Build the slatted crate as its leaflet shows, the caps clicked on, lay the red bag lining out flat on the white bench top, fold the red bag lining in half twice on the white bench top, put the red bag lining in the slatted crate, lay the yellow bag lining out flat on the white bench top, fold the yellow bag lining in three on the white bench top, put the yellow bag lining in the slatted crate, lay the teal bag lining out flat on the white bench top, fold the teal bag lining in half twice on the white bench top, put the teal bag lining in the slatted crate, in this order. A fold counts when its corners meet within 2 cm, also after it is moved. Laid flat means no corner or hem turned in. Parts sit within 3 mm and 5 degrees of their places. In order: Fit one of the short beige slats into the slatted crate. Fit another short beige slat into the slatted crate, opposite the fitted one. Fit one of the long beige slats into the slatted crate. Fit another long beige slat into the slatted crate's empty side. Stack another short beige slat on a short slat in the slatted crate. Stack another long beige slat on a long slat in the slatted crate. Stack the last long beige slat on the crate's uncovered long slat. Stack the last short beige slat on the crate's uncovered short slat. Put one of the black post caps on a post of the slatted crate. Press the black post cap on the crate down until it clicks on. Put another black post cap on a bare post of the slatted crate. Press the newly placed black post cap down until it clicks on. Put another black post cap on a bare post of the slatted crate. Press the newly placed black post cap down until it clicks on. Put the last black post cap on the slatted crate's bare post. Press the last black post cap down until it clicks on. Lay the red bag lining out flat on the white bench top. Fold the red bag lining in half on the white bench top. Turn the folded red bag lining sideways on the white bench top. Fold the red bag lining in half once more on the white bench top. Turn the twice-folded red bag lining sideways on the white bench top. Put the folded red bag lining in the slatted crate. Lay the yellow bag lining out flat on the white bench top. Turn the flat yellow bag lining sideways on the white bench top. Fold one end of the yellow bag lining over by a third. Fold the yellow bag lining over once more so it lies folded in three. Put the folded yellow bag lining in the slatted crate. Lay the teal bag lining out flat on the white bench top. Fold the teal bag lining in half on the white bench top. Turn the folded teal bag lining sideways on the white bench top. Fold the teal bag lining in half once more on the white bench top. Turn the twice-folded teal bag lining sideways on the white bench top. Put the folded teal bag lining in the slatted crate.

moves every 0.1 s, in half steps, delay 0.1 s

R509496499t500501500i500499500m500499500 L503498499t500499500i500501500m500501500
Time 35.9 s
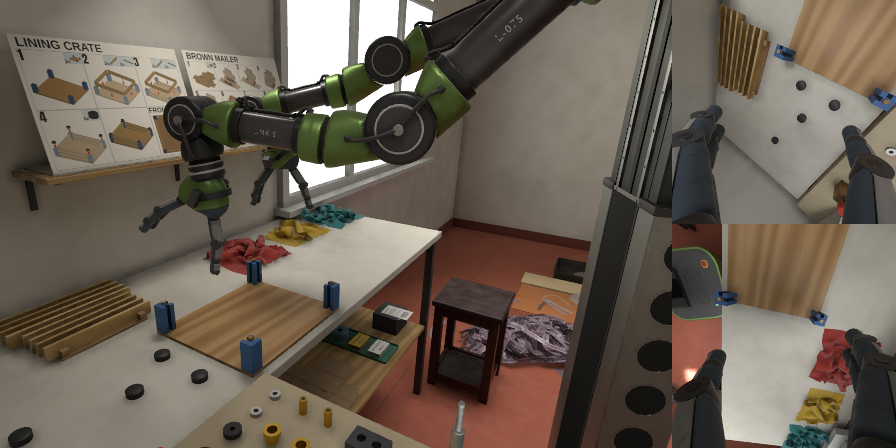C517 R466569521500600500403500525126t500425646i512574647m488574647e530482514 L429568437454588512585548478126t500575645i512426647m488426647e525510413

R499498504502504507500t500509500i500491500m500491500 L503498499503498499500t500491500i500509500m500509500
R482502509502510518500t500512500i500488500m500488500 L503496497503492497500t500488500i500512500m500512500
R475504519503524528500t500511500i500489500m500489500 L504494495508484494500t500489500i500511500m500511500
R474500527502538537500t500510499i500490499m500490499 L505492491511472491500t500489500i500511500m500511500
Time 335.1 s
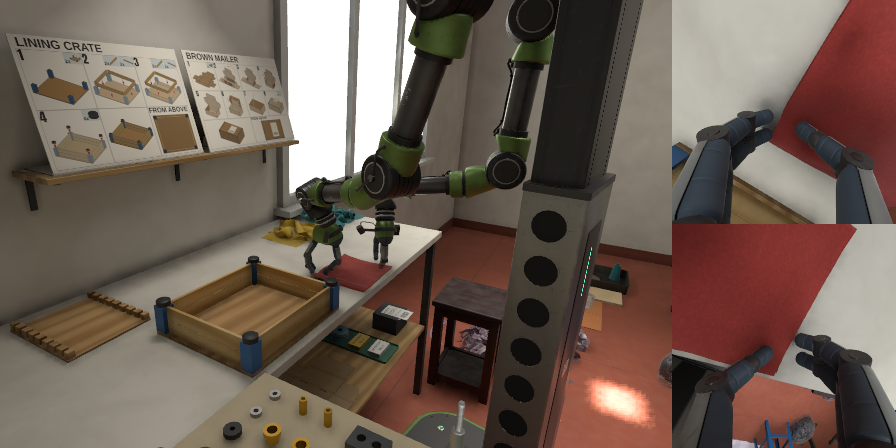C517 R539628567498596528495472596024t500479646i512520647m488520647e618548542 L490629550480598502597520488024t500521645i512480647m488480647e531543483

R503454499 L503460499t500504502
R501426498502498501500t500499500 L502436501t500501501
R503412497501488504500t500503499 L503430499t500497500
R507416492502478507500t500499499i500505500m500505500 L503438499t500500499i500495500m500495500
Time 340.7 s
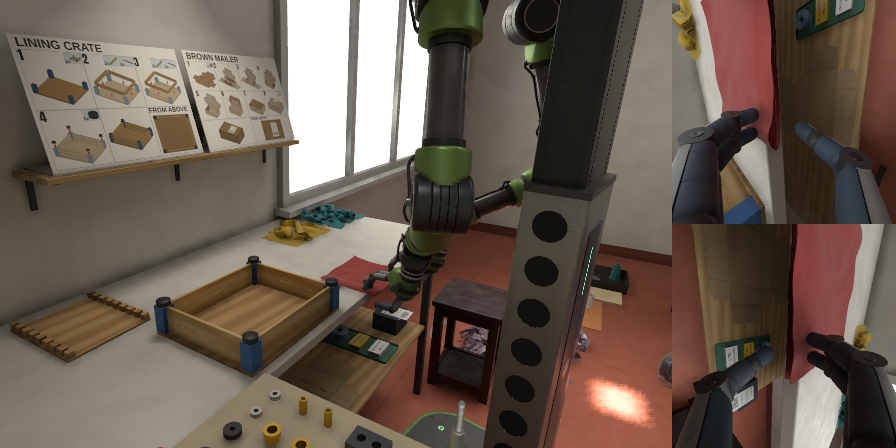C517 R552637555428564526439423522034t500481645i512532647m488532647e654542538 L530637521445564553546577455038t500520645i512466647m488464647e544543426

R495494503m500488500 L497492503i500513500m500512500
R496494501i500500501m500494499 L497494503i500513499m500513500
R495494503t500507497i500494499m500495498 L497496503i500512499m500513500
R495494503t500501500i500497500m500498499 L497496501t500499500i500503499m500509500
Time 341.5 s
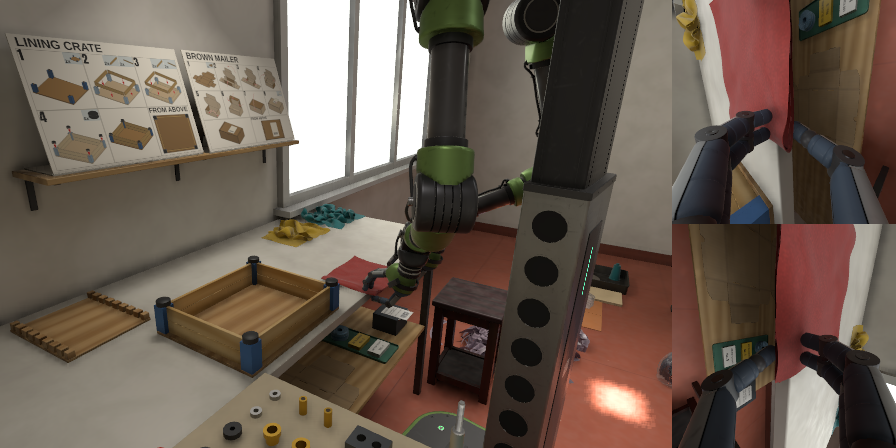C517 R550635556428564526439424522022t500484645i512522647m488525647e654542538 L529635522445564553546577455017t500513645i512480647m488478647e545543426

R496492501t500508498i500500499m500494499 L497494503t500496501i500506500
R496492501t500505500i500495500m500495500 L499492502t500495500i500506500
R496492501t500504500i500497500m500495500 L499492502t500494500i500506500
R497492501t500502501i500497501m500496501 L499492502t500494500i500506500
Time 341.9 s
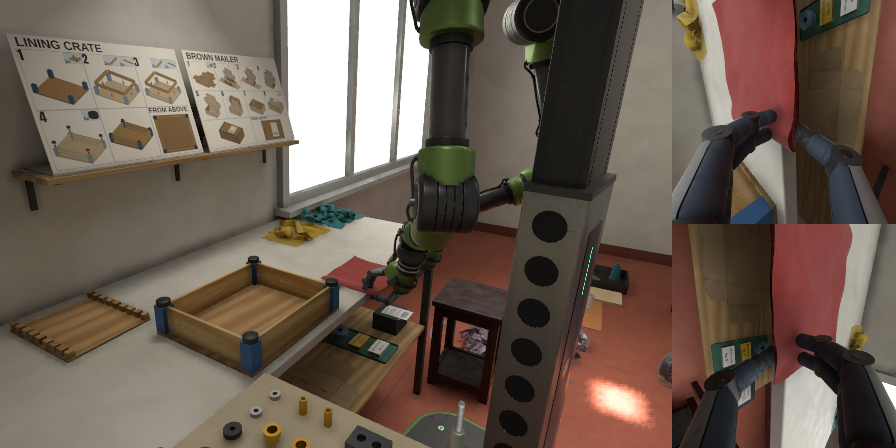C517 R549634556428565526439424522014t500489644i512520646m488521646e654542538 L529634523445564553546577455012t500512646i512484647m488480647e546543426

R498494499t500504500i500496500m500496500 Li500507500
R500496500t500504500m500495500 Lt500494500i500507499
Rt500504500i500495500m500495500 L500498500t500498499i500509498
Rt500499500i500496500m500495500 Lt500495498i500506497m500503499
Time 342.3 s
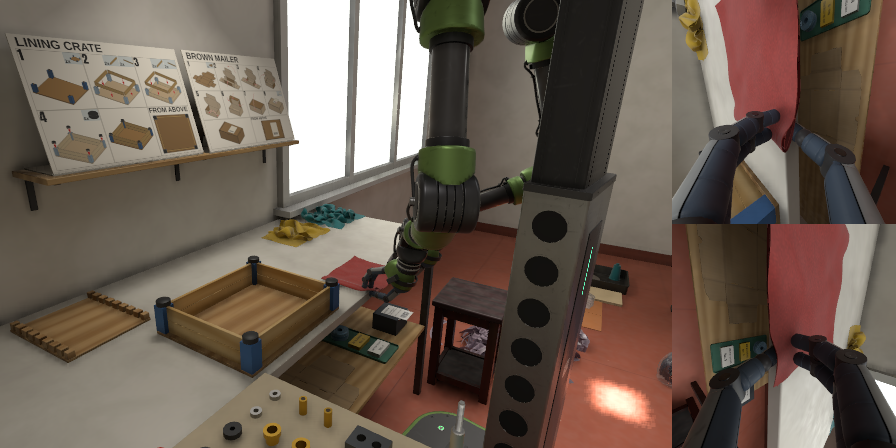C517 R549633556428564526439424522006t500492645i512515646m488516647e654542538 L529633523445564553546577455007t500508647i512487648m488480647e546543426

Ri500496500m500495500 Lt500491496i500509496m500506498
Ri500495500m500494500
Ri500495500m500494500
Ri500495500m500494500
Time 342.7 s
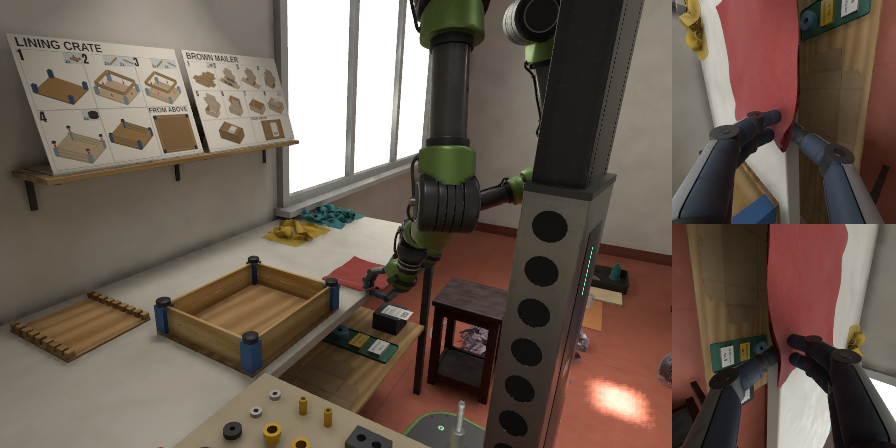C517 R549632556428564526439423522005t500489646i512511647m488511647e654542538 L529632523445564553546577455003t500506646i512488648m488484646e546543425

Ri500494499m500493499 Lt500493497
Ri500493499m500492499
Rt500502499i500493499m500496498
Rt500505498i500496498m500495497
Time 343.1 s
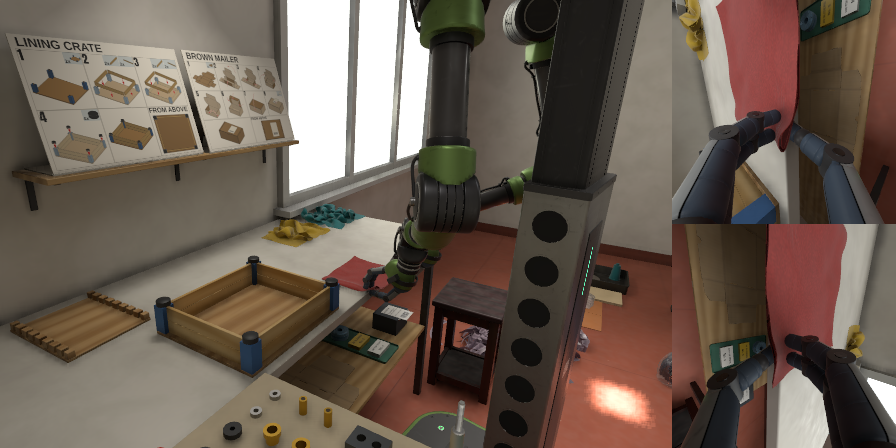C517 R549632556428564526440423522005t500487647i512509648m488509648e654542538 L529632523445564553546577455003t500506646i512488648m488484646e546543425

R503498499t500511495i500492496m500490495 L500496500
R503490499498502499500t500517492i500488494m500486494 L500490500
R506476496497502501500t500518492i500486494m500485494 L503474497503498499500
R511458493496504501500 L508456496503496497500
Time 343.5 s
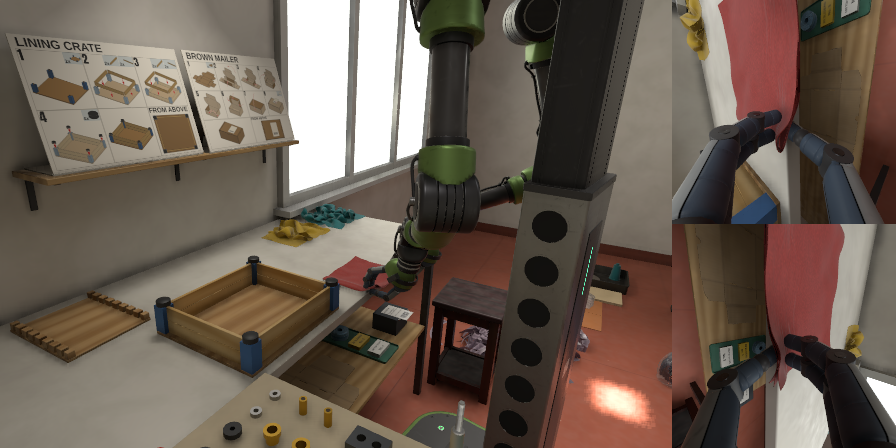C517 R549630556428564526440423522000t500491645i512508647m488507647e655542537 L529631523445564553546577455001t500505646i512490647m488484646e545542425

R513436492495504503500t500515493 L511432493506494496500
R513414492493506502500 L513414492506494496500t500494497
R513398494492506504500 L511398493508494496500t500493496i500509497m500503499
R508386494492508504500 L509388492508494496500t500492496m500504499
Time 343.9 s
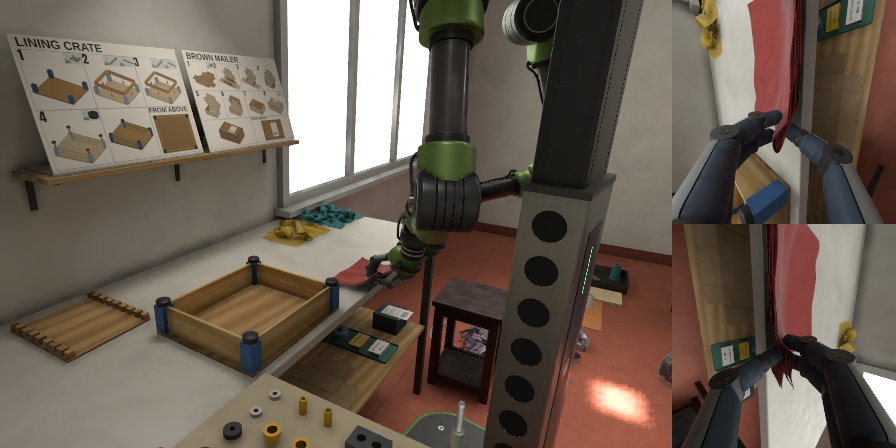C517 R551621555428564526441423526000t500491645i512507647m488506647e659540537 L530620522445564553549577459001t500504645i512490647m488484646e544541421

R508380496494508504500 L506382496508492496500t500492496i500510497
R505378497494508506500 L503378497508492496500t500491496i500510496m500505499
R500374500496506507500 L501376498507494498500i500511496m500505499
R497372503497504508500 L497372501506496502500t500489495i500512495m500506498
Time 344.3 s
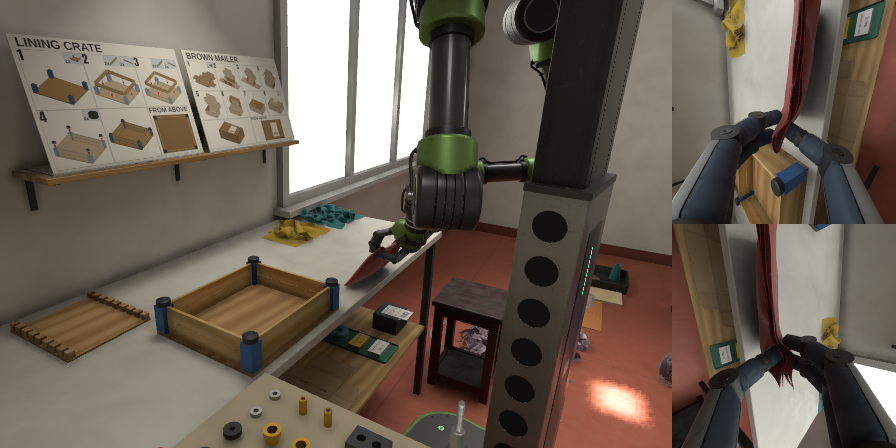C517 R552601554428564527444423532000t500492645i512507647m488506647e666537536 L531601521444563554553577464000t500504645i512490647m488485646e542538414

R489372507501502509500 L490372505507498504500m500506498
R482378511504502508500 L479376512506500506500t500488494i500513495m500507498
R464394518503504505500 L459394520504502506500t500487493i500514494m500507497
R443418525501506503500 L435418531501504504500t500488494i500513495
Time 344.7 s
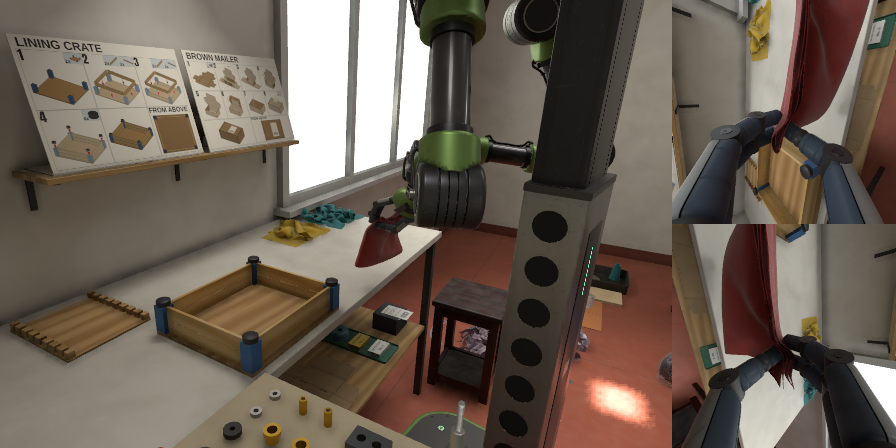C517 R550580555425560528448421532000t500492645i512507647m488506647e668535536 L529580523443561555552579467000t500504645i512490647m488485646e543536412

R419446534500508500500 L410446541497506501500t500492496i500509496m500503499
R399470542499510497500 L388470551496510499500t500494497i500508497m500502499
R387486546495512496500 L373486556495512496500
R380494548495514496500i500489495 L364496559495514496500
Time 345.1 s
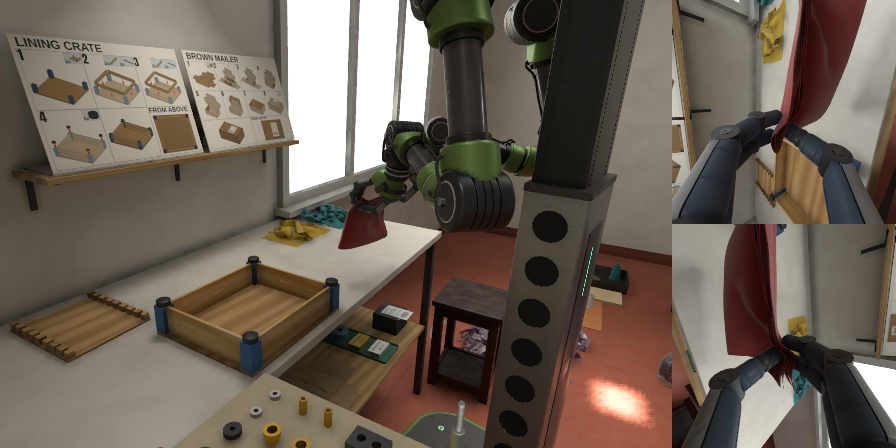C517 R537572561427561531450421535000t500492645i512506646m488506647e654542536 L515572529445561557550579464000t500504645i512490647m488485646e555540420

R378498549494514494500 L359498560495514496500
R378498549496514494500 L360498558495514496500
R378498547496514494500 L362498559496514494500
R380498548496516494500 L362498559496514494500
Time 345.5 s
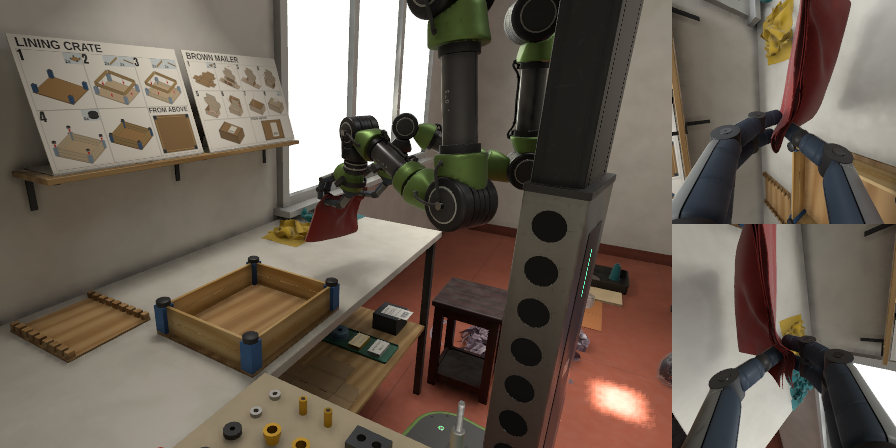C517 R514572570432564535450424542000t500492645i512506646m488506647e624548540 L490572541453565560549576457000t500504645i512490647m488485645e555548448

R381498546496516494500 L364496559496514494500
R381496546496516494500 L364496557495514496500
R381496546497514497500 L366496558497514497500
R379496545497514497500 L366496558497514497500
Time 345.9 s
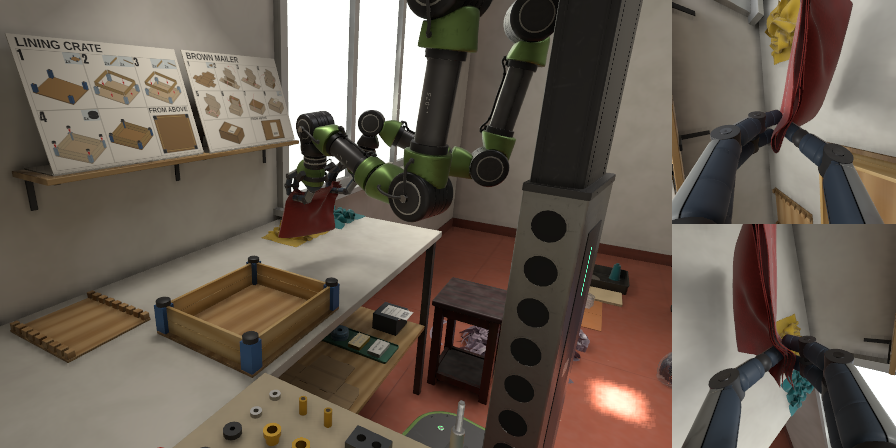C517 R497572577437567539452427548000t500492645i512506646m488506647e607547544 L470572550459567562548573452000t500504645i512490647m488485645e544548463

R386496544497514497500 L371496557497514497500t500492496i500509496m500504499
R394496540497514497500 L381496552497512497500t500491496i500511496m500505499
R413496534497512497500 L400496544497510497500t500489495i500512495m500506498
R437498525 L428496532499508497500t500488494i500513495m500507498
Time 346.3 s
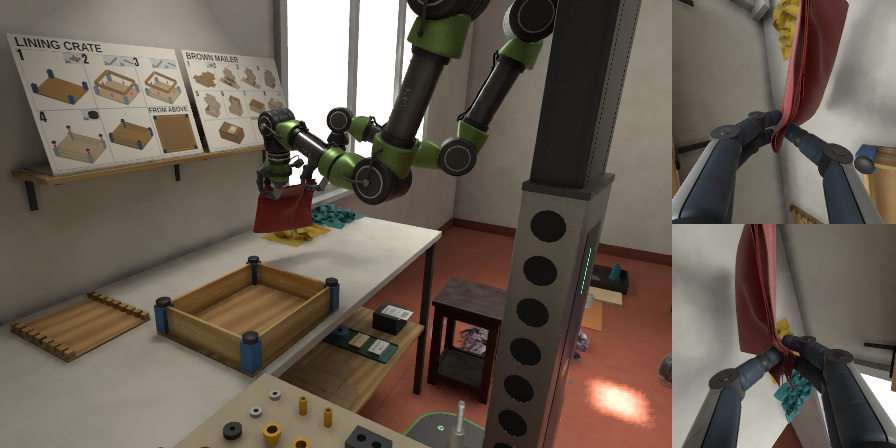C517 R478571584442569543454429553000t500492645i512506646m488506647e586541549 L449572559466569563546571447000t500504645i512490647m488485646e526544477

R463498515 L456496519t500487493i500514494m500508497
R485498508500502500500 L480496508t500488494i500513495m500507498
Lt500492497i500509497m500503499
Lt500494497i500508497m500502499
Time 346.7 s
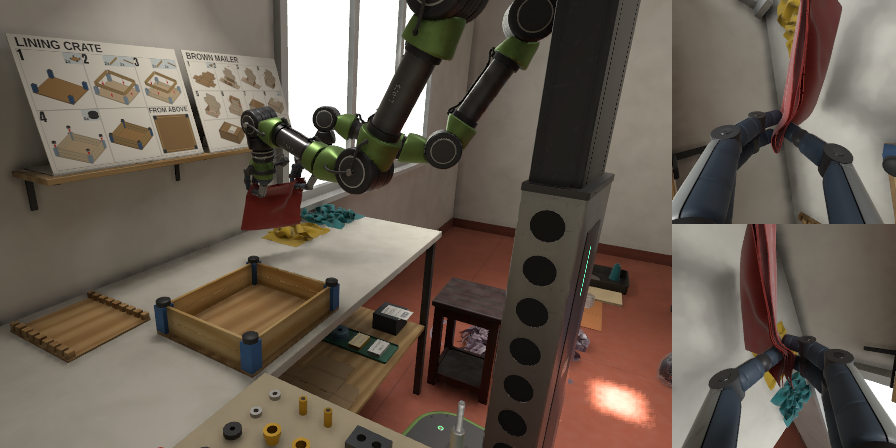C517 R471571587444570544455429555000t500492645i512506646m488506647e577537552 L441572563468570564545571445000t500504645i512490647m488485646e517539483

hold
hold
R502498501
hold
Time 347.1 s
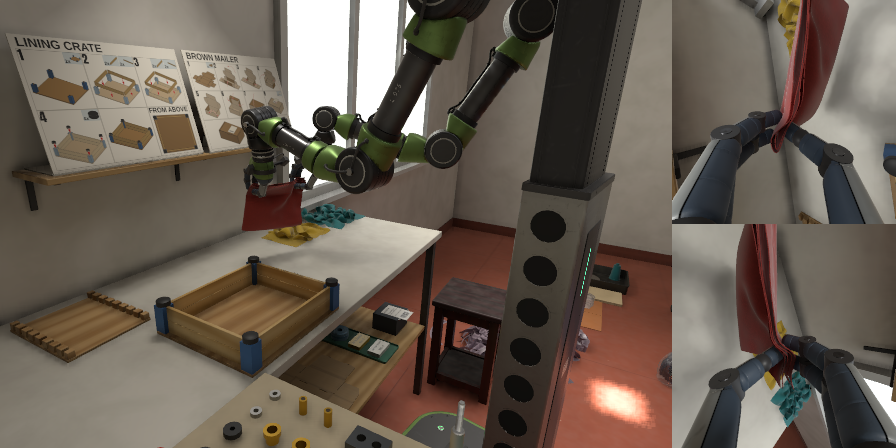C517 R471571587444570544455429555000t500492645i512506646m488506647e577537552 L441571563468570564545571445000t500504645i512490647m488485646e517539483

hold
B499502504
B497508517
Lt500493497i500509497m500503499 B494516534
